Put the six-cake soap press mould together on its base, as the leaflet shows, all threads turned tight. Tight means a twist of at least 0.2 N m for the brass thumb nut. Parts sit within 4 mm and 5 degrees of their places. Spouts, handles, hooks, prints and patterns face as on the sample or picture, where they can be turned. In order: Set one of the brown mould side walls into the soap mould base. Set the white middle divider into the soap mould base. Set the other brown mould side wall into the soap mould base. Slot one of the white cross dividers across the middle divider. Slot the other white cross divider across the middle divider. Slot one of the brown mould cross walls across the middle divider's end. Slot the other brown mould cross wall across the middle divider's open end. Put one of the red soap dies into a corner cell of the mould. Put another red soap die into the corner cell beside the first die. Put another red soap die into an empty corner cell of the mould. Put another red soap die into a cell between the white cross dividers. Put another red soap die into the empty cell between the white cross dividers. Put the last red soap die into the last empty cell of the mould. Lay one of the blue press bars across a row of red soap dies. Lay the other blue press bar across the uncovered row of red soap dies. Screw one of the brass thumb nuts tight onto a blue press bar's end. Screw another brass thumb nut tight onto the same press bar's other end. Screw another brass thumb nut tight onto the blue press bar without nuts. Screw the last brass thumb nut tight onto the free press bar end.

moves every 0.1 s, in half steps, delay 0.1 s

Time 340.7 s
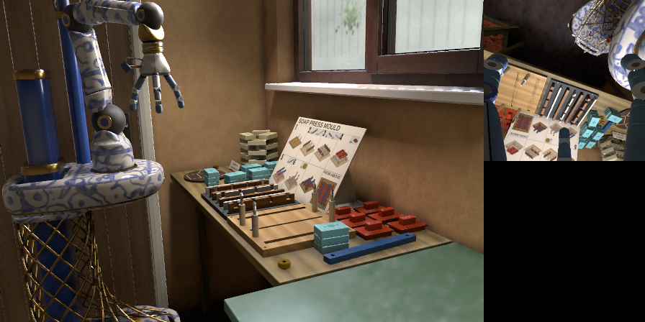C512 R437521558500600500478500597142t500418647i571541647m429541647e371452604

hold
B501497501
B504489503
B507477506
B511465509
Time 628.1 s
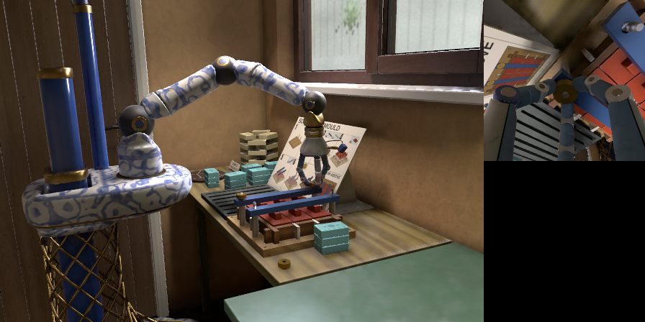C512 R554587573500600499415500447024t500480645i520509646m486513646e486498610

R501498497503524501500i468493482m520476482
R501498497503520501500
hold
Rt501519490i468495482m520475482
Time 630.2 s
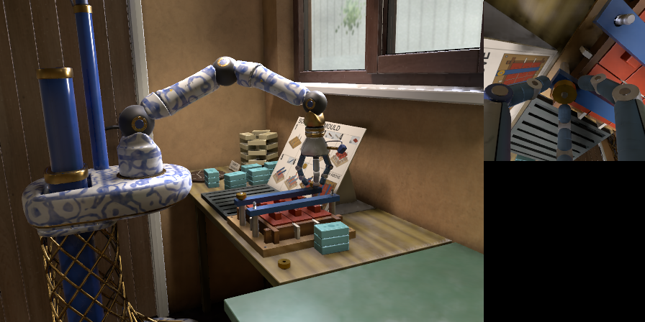C512 R554587573500600500410500457041t500471646i525514646m475515646e487498609

R499470503500492500500
R497472506500484500500
R490474518500474500500
R483478531500468500500
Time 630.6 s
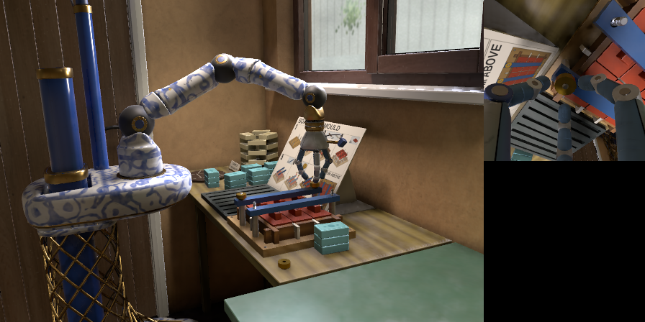C512 R554581574500600500414500450041t500471646i525514646m475515646e484494610

R477486544500464500500
R474494550500462500500
R471500557500460500500
R467504559498460501500
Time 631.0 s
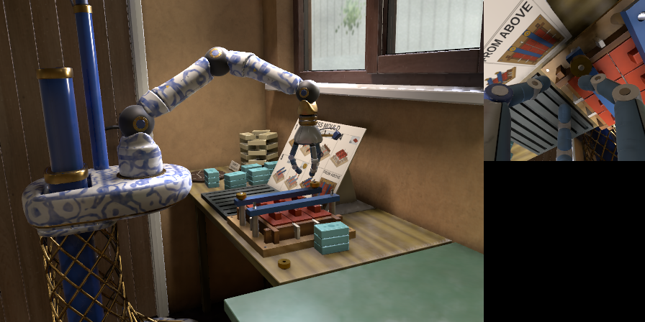C512 R549579583500600500430500429041t500471646i525514646m475515646e478488615

R467504562498460501500
R467506562501460502500e469482530
R467506562501462502500
R468506561500462500500
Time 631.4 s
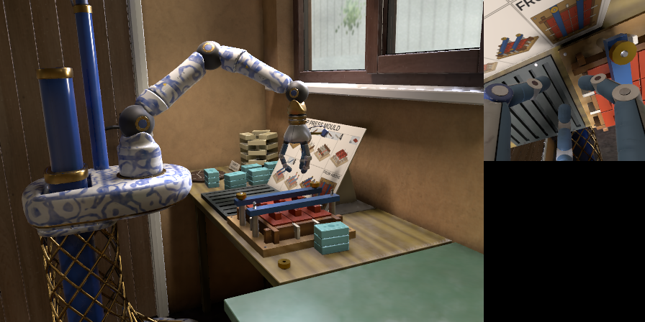C512 R542580596500600500454500411041t500472646i525514646m475515646e471484621

R468504561500462500500
R467504559501462502500
R467506562501460502500
R468506561500460500500
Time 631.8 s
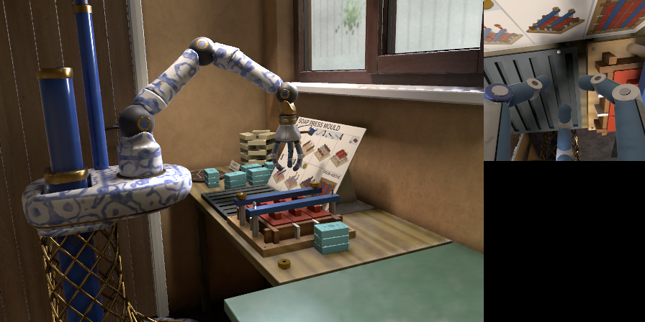C512 R536581609500600500480500402041t500472646i525514646m475515646e465480625

R467504562500460500500
R467504559500462500500
R466506560501462502500
R468506561501462502500
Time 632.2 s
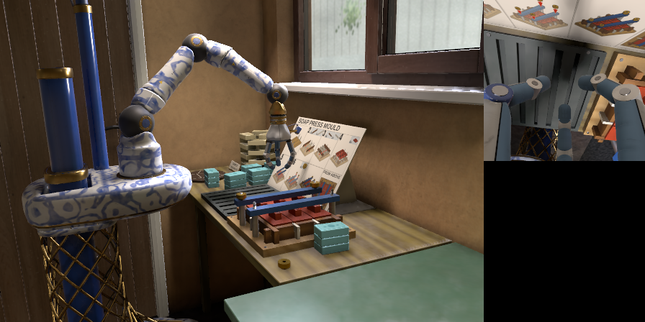C512 R529583622500600500509500400041t500472646i525514646m475515646e459477628

R467506562500460500500
R468506561500460500500
R467504562500462500500
R468504561501462502500
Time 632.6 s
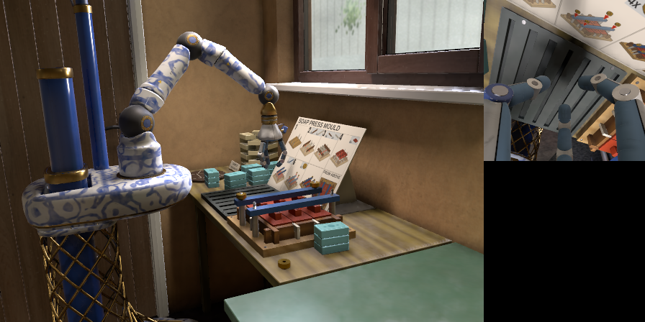C512 R522584635500600499537499407041t500472646i525514646m475515646e455475630

R468506561501460502500
R468506561500460500500
R467506559500462500500
R466506560500462500500
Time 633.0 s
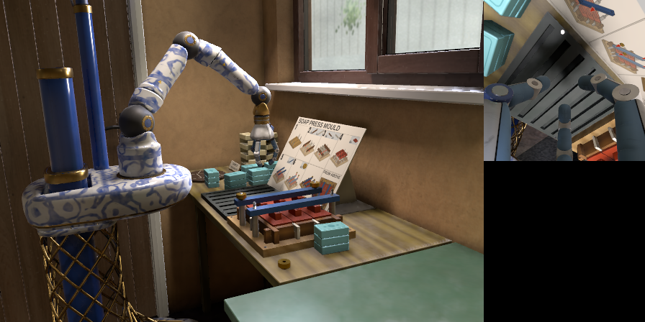C512 R515585648500600499562499421041t500471646i525514646m475515646e451475633

R467506562501462502500
R467506562503460501500
R468506561502460499500
R468504561500462500500
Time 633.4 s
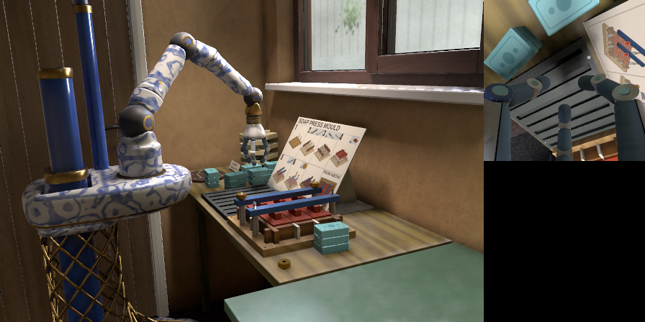C512 R509586660500600500582500442041t500472646i525514646m475515646e448475636

R468504561500462500500e485510523
R467506562501460502500
R466506560500462500500
R468506561500462500500
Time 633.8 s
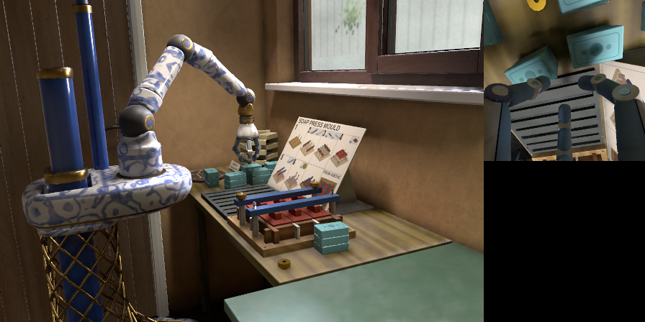C512 R502588673500600499595500468041t500472646i525514646m475515646e445478640

R468506561500460500500
R468506561501460502500
R469510558503462501500
R470516555503464501500
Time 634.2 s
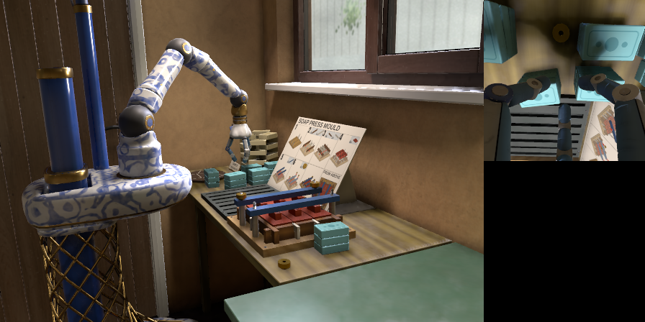C512 R495589686500600499600500496041t500471646i525514646m475515646e444481644

R473530549500470500500
R478546541500476500500
R485556525502482499500
R493554511502490499500
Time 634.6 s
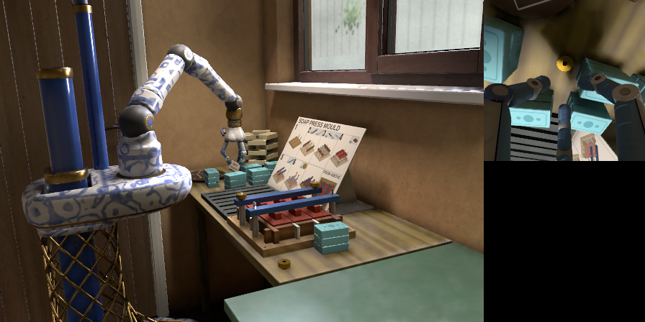C512 R490597696500600499599500516041t500472646i525514646m475515646e445487649

R496540505
R499526503
R500512500
hold
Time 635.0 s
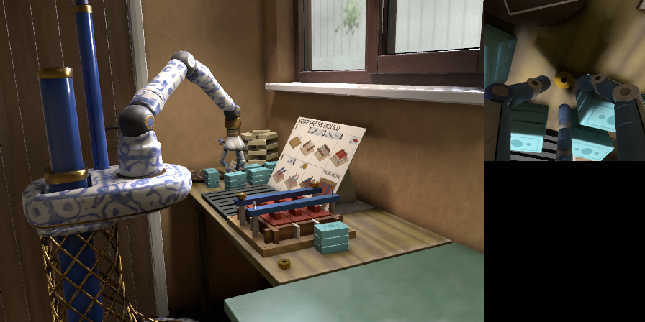C512 R489604697500600500598500519041t500472646i525514646m475515646e446491651

hold
hold
R500512500
R499524498501498502500
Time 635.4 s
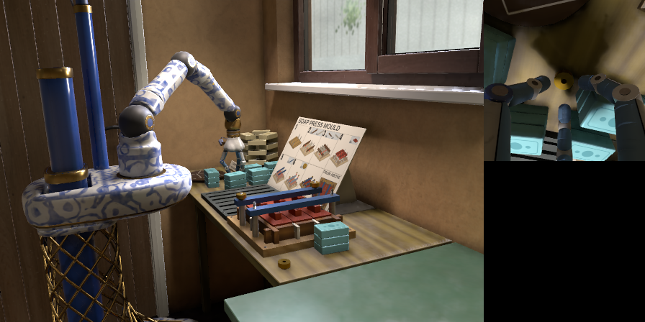C512 R489605697500600500598500519041t500472646i525514646m475515646e446491652

R499530498
R499532498
R500528500
R500522500
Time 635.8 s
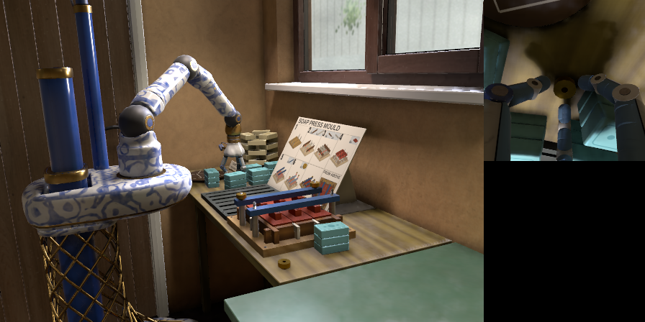C512 R489612697500600500598500520041t500472646i525514646m475515646e448495653

hold
hold
R500500500
Rt500503500i496498500m503498500
hold
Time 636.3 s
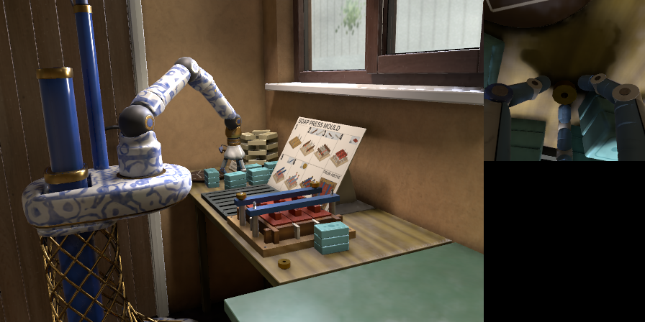C512 R489613697500600500598500520041t500472646i525514646m475515646e448496653

Rt500503500i496498500m503498500
Rt500503500i496498500m503498500
Rt500503500i496498500m503498500
Rt500503500i496498500m503498500
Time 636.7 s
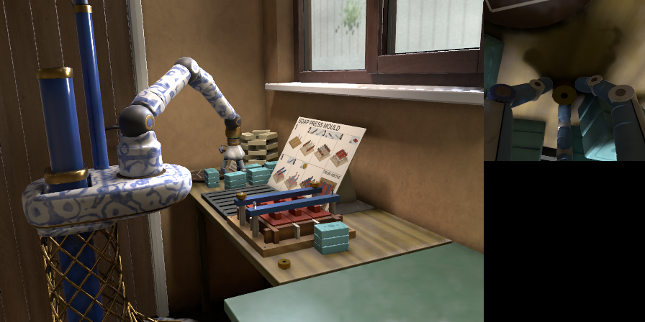C512 R489613697500600500598500520032t500476646i520511646m479512646e448496653

Rt500503501i496498500m504498500
Rt500501501i501500500m499500500
Rt500502499i495497498m504498498
Rt500506497i490495495m509495496
Rt500508496i486493493m513493494
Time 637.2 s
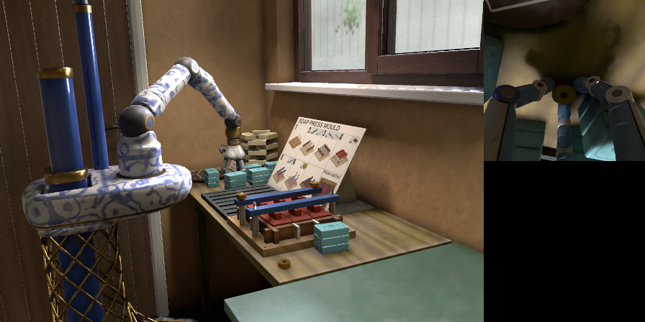C512 R489613697500600500598500520028t500478646i518510647m480511646e448496653

Ri488493494
hold
hold
R502488499i488495495
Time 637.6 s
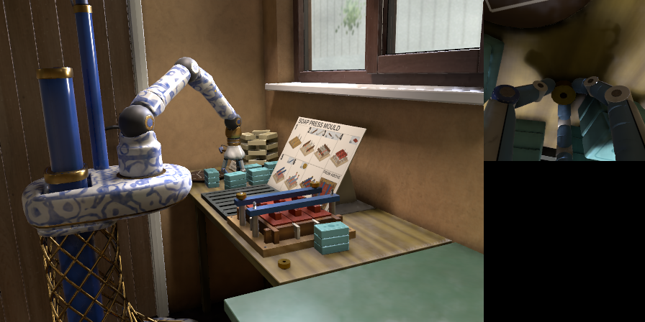C512 R489613697500600500598500520026t500478646i518509646m481511646e448496653

R501472497500498500500t500508497
R500448496500490500500
R499428491500478500500
R504422475500470500500
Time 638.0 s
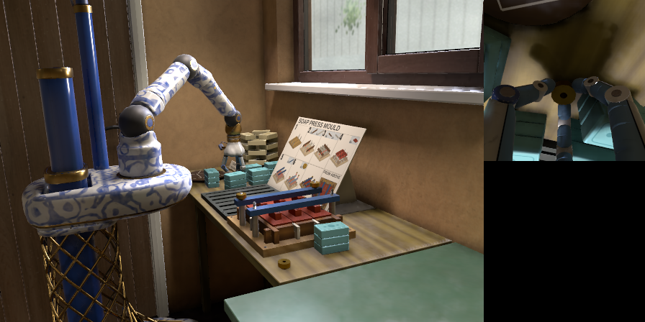C512 R489606696500600500597500525026t500479646i517510646m481511646e447489650

R506428455500464500500
R506444431498462501500
R509460413498464501500
R511474401498464501500
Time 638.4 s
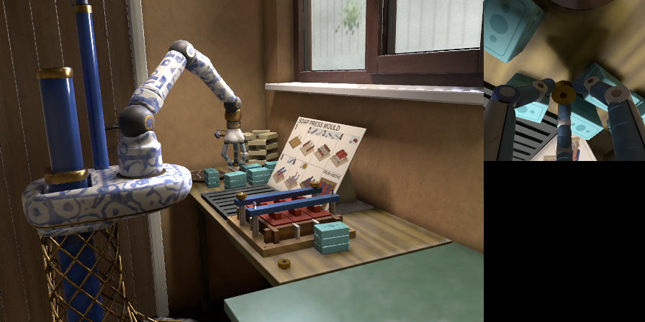C512 R490592685500600500587500549026t500479646i517510646m481511646e447477638

R511484393500464500500
R509488390500466500500e502460441
R510488392498466501500
R510488392498466501500
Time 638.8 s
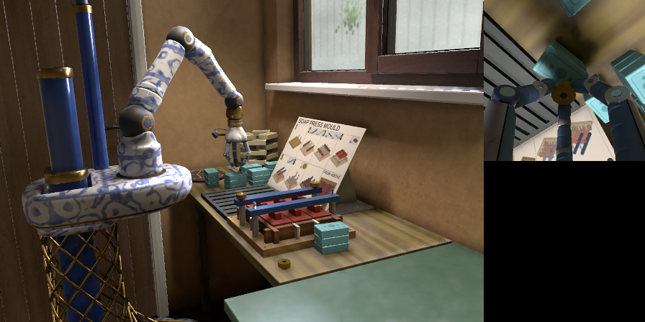C512 R492589663500600501572499569026t500479646i517510646m481511646e448468625

R512488391498466501500m510493495
R512488391497466499500
R510488392497464499500
R510490392498464501500
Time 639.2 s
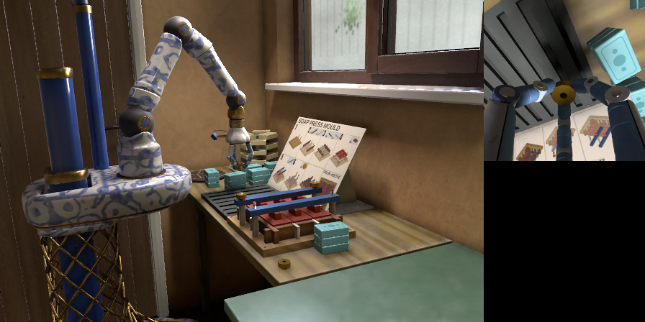C512 R494587640500600500552500585026t500479646i517510646m481510646e448462612

R512490391498466501500
R510488392500466500500
R510488392500466500500
R510488392498464501500
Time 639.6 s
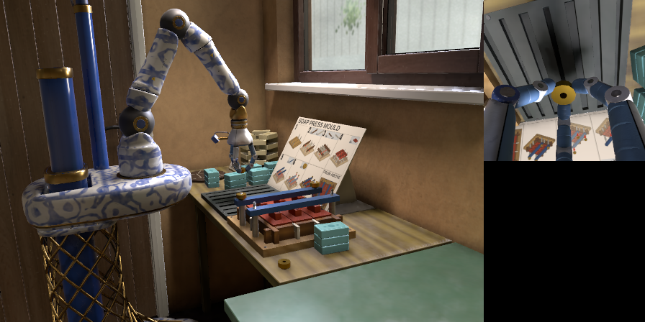C512 R496585617500600501529499596026t500479646i517510646m481510646e448459599

R510488392497464499500
R511488393497466499500
R510488392498466501500
R512490391498464501500
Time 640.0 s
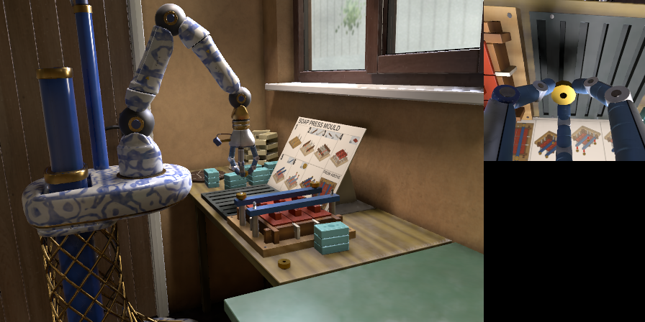C512 R498582594500600500504500600026t500479646i517510646m481510646e447457590

R512490391500464500500
R510488392499466498500
R512488391499466498500
R510488392498464501500
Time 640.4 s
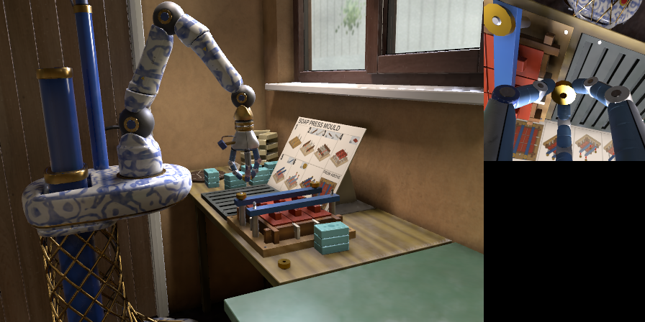C512 R500580572500600501479499598026t500479646i517510646m481510646e447458581

R510490392498464501500
R510490392497464499500
R510490392499466498500e513512462
R510492399499468498500
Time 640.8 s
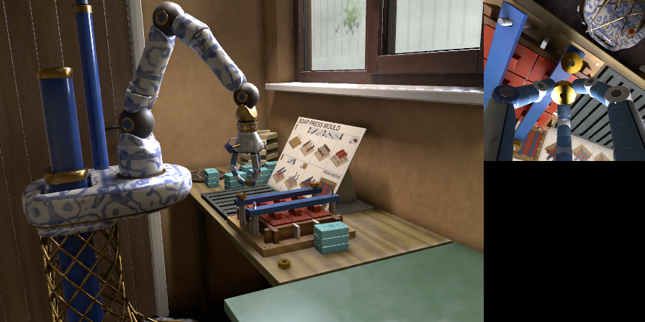C512 R502578549500600500455500589026t500479646i517510646m481510646e449460572

R508496407500470500500
R506504424497476499500
R506510443497482499500t500508496m511495495
R504514467499488498500
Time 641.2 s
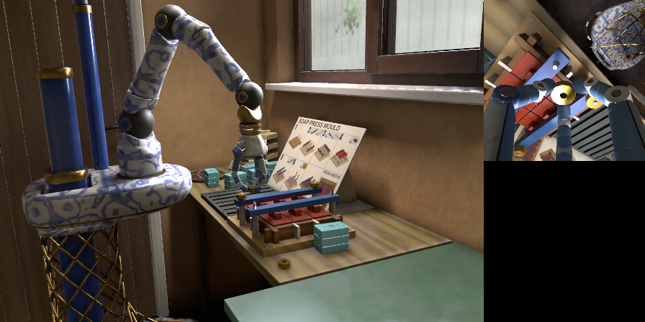C512 R504578531500600500438500579026t500479646i517510646m481510646e453464564

R502514485500494500500
hold
R500502500
hold
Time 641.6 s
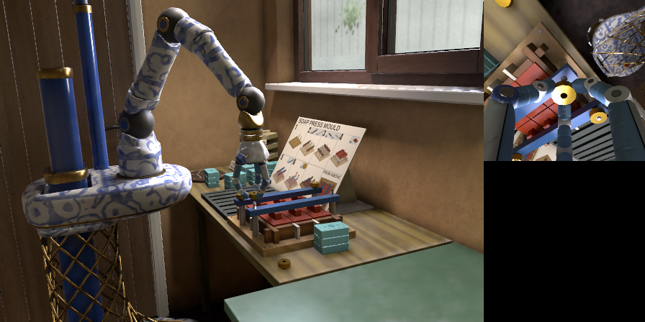C512 R504580527500600500435500576026t500479645i517510646m481511646e454465562

hold
hold
R500502500
R500508500
R500510500
